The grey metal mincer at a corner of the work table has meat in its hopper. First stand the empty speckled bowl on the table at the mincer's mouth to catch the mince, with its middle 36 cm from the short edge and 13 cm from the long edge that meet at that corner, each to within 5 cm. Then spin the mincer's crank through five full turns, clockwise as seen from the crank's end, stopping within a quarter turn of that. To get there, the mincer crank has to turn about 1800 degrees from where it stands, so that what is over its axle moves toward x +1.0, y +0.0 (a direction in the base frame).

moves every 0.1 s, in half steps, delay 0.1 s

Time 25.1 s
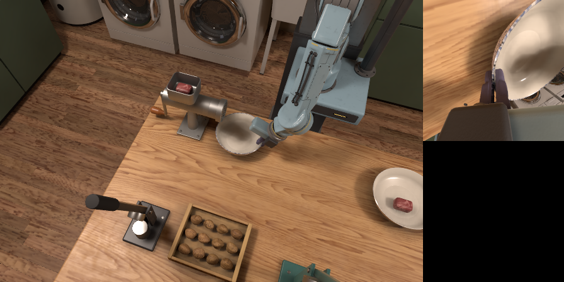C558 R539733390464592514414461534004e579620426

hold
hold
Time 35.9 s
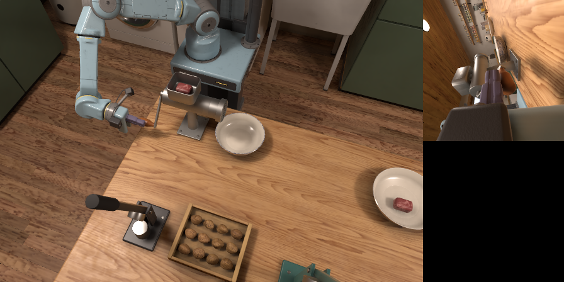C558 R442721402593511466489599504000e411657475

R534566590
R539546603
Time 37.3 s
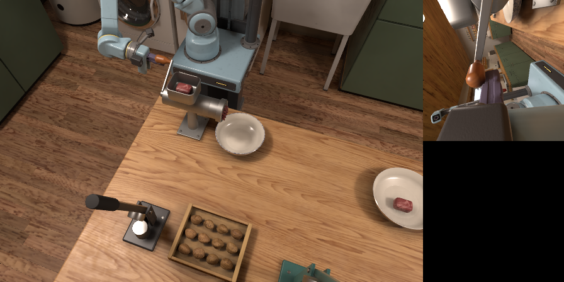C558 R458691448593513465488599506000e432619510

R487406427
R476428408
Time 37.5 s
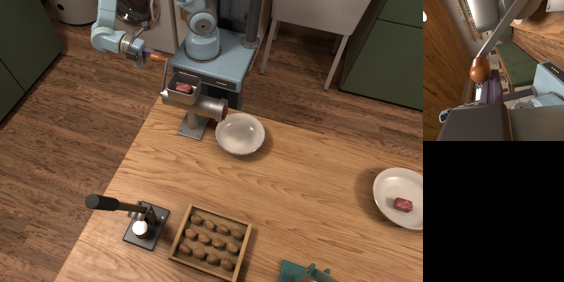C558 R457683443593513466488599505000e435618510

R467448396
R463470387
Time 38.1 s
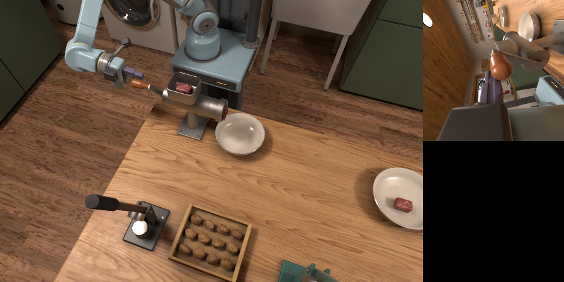C558 R445678412593513466488599506000e428627494

R473584418
R480604439
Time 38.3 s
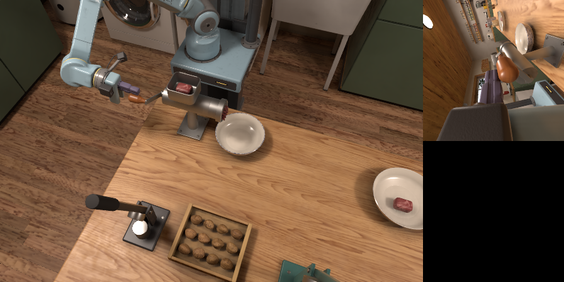C558 R442685403593512467489599505000e423634486

R487616461
R495622486500502502500
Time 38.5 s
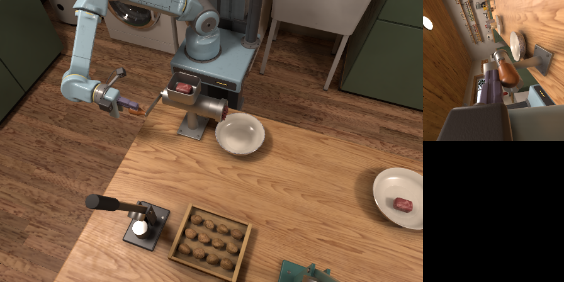C558 R440698397593512466489599504000e416647477

R502622504
R508618527
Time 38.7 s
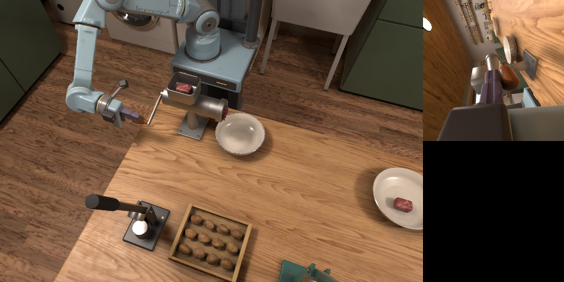C558 R441710398593511466490599504000e413653475

R515612543
R524596564
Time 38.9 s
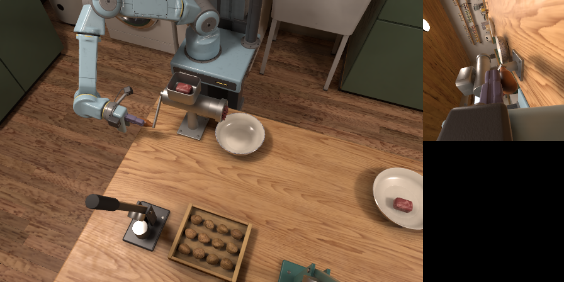C558 R442721402593512465489599504000e410658476

R531576580e480514523
R533554582
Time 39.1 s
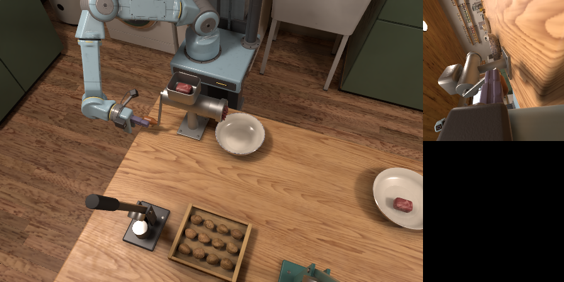C558 R444727408593512465489599504000e408659477

R527536570
R517518543
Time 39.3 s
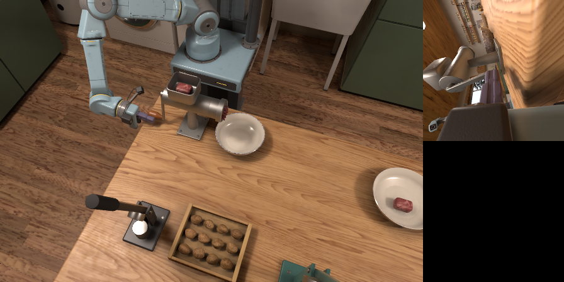C558 R447732416593512465489599504000e407660480

hold
hold
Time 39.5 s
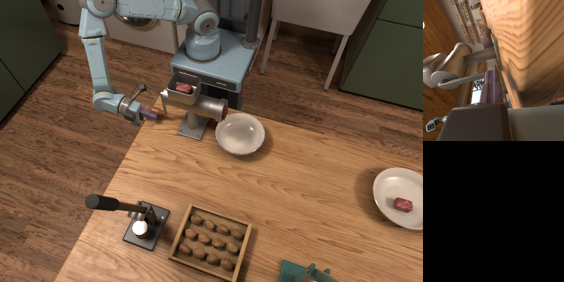C558 R448733418593512465489599504000e406659482

hold
R512506533
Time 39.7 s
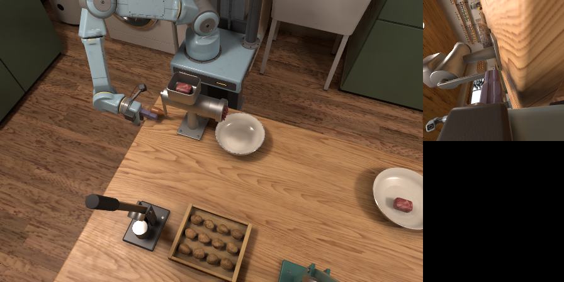C558 R448733419593512465489599504000e406659482

R522504562
R532492588
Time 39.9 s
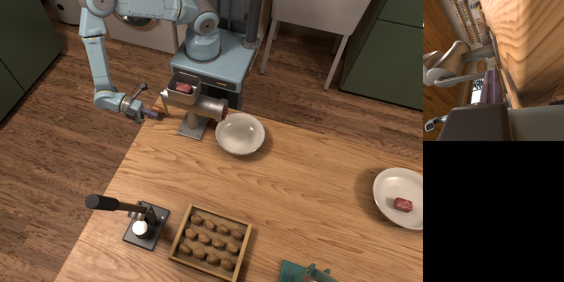C558 R449733422593512465489599505000e406659483

R537476603
R537454603
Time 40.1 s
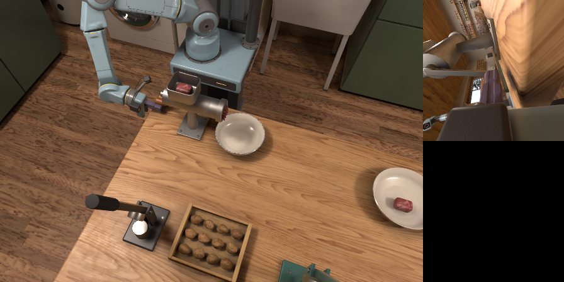C558 R454731433593512465489599505000e406653491

R536438595
R531420580
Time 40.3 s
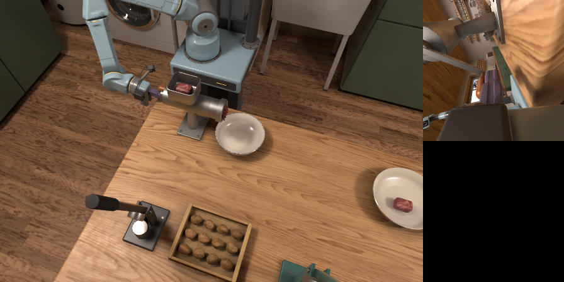C558 R457725443593513465488599505000e409645498

R526402560
R518390535
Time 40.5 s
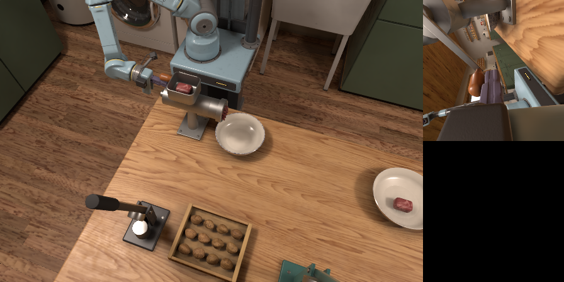C558 R459715449593513465488599505000e415636504

R511384515
R504384494
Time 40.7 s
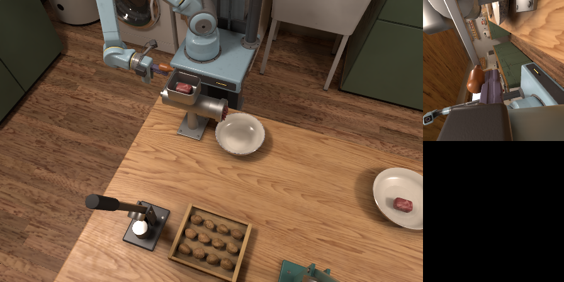C558 R459707451593513465488599505000e419631507

R502386474
R495394456
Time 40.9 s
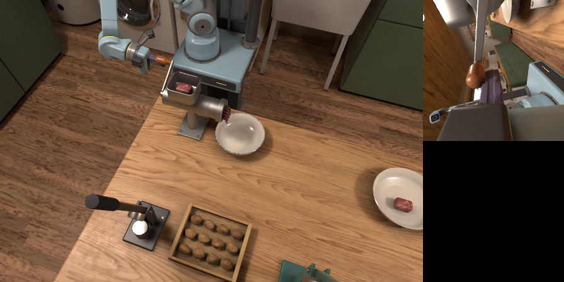C558 R458695449593513465488599505000e427623510

R490402437
R479422416
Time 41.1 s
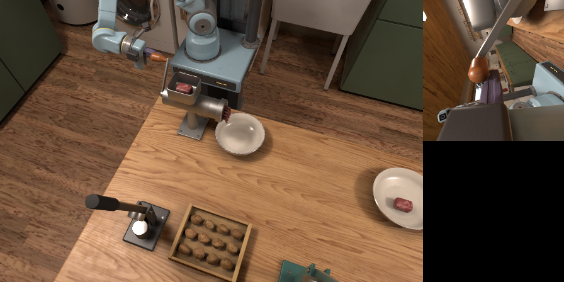C558 R456682443593513466488599505000e436617510

R470440402
R467464394
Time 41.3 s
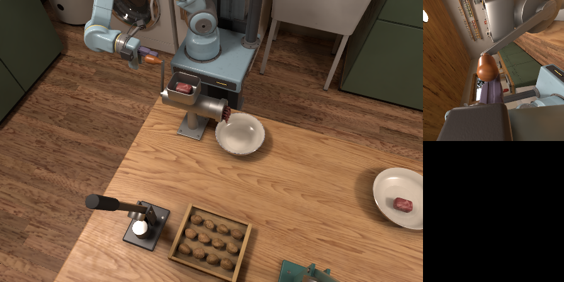C558 R454677436593513466488599505000e436617508

R463484387
R461508385
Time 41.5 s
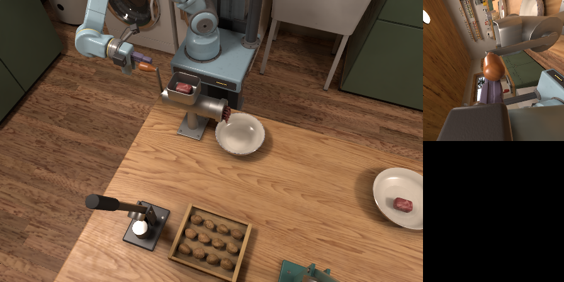C558 R449675423593513466488599505000e431622500

R463530391
R467554400
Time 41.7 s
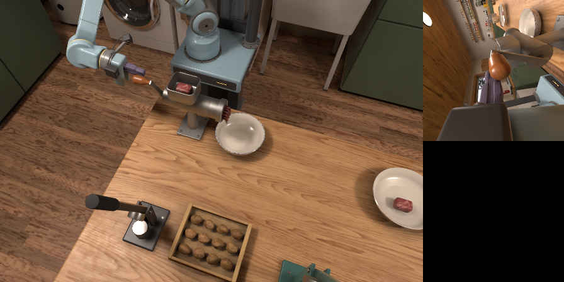C558 R446677415593513466488599505000e429625496

R472572410
R477592426
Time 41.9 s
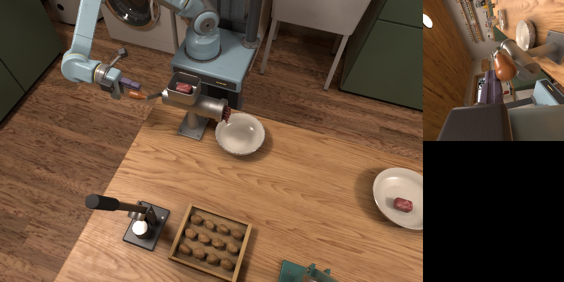C558 R443683405593512467489599505000e424632488

R483604449
R490612473
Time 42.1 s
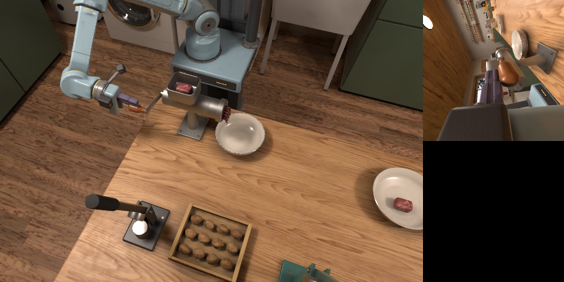C558 R441692399593512466489599504000e419641481

R497618492
R503620512
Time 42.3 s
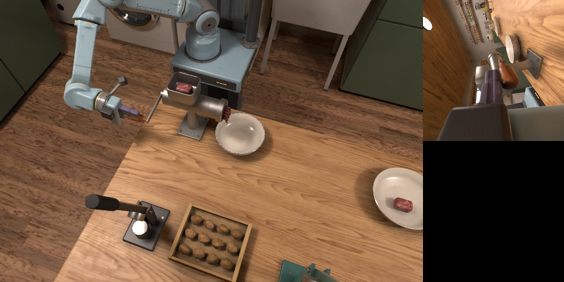C558 R440703397593511466489599504000e415648477

R510614529
R517606549
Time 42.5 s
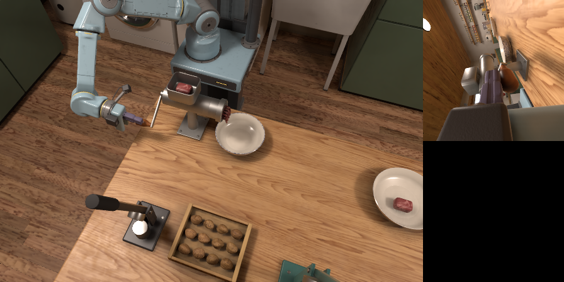C558 R441714400593511466490599504000e412654476

R526590566
R534568586
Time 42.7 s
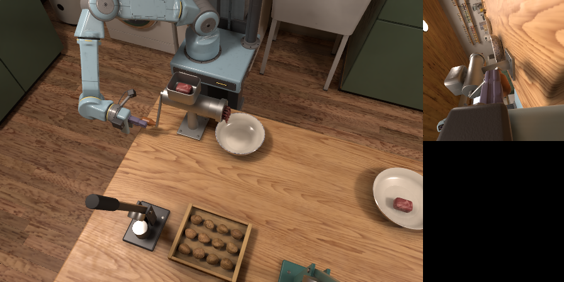C558 R444726407593512465489599504000e408660478

R537554601
R539530607e489482545
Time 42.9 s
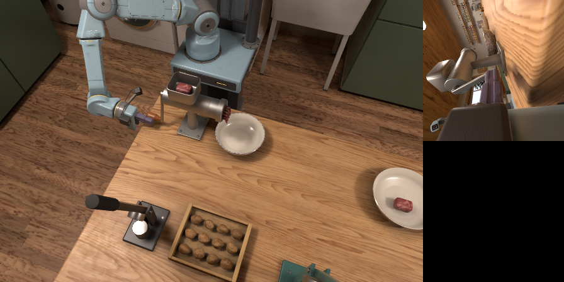C558 R446731414593512465489599504000e406660480

R541508611
R541482609
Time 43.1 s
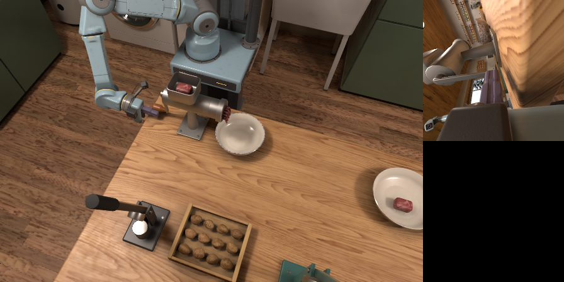C558 R451732427593512465489599505000e405657488

R539462605
R536442597
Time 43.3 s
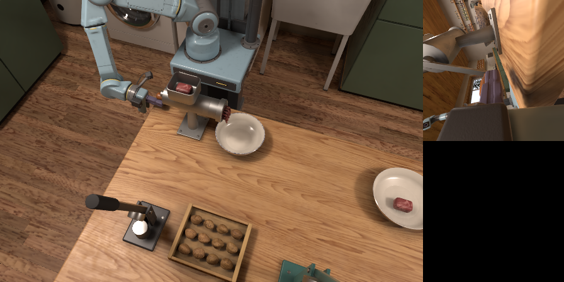C558 R454730435593512465489599505000e405654491

R532424586
R528404566
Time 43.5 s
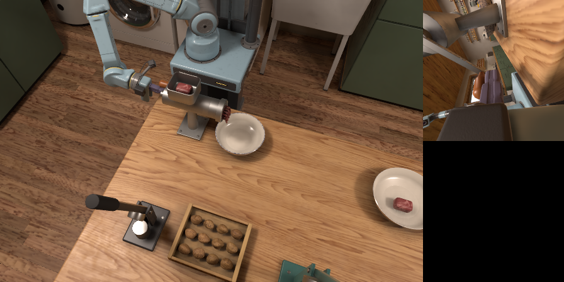C558 R457721446593513465488599505000e410642501

R521390543
R513388517
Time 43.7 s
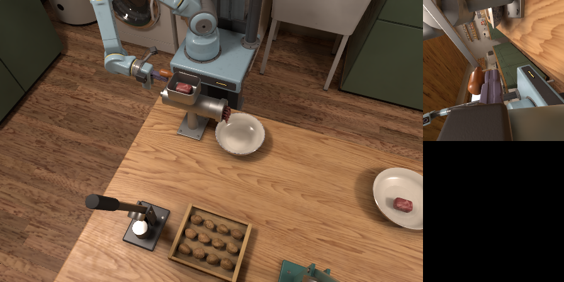C558 R459711450593513465488599505000e417632507

R508382499
R504388476
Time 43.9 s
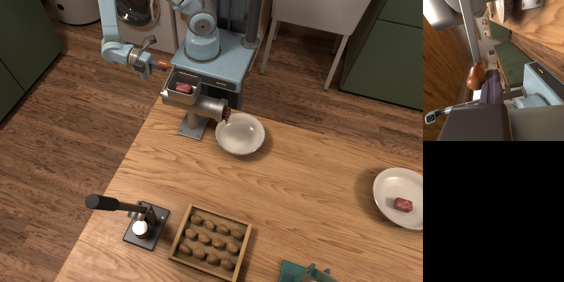C558 R459702451593513465488599505000e422628509

R499394460
R492400441
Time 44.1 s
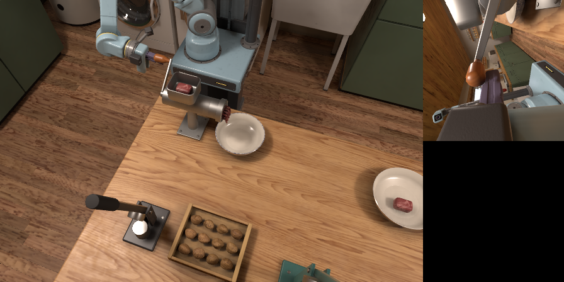C558 R457691448593513465488599506000e429621511

R483414421
R472440404
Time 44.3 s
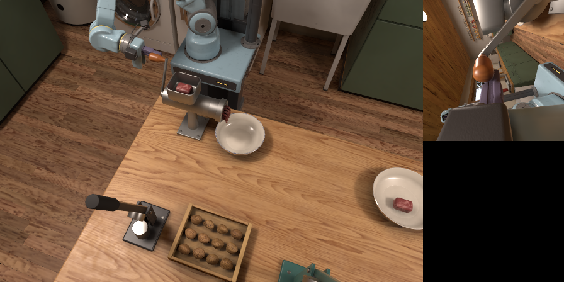C558 R456681442593513466488599505000e435618511

R465456393
R463480387
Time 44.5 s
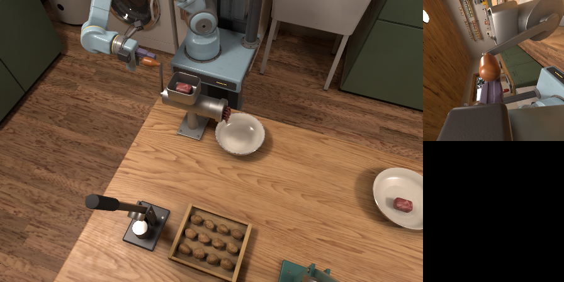C558 R453676432593513466488599505000e435618507

R461502387
R463528389
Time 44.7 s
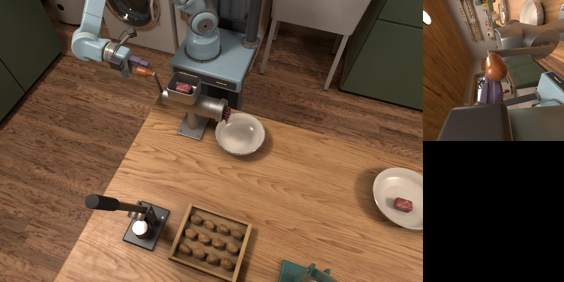C558 R449675421593513466488599505000e431622501

R467548398
R470570408
